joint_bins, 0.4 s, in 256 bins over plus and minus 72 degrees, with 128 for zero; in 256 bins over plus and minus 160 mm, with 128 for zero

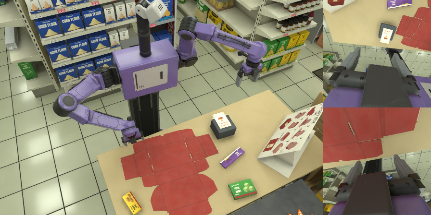R joints 116 50 34 133 -71 -58 87, 298 -178 869, -19 12 -97, -6 -99 -11, 94. L joints 161 -16 -52 108 52 -89 -31, 369 457 1205, 0 0 -100, 0 -100 0, 94. Torso joints 796. Base. Camera 1141 -296 2181, -60 21 -77, 35 94 -1

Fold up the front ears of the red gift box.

127 130 128 129 124 127 132 255 128 128 128 128 128 129 128 255 129 128 128 128
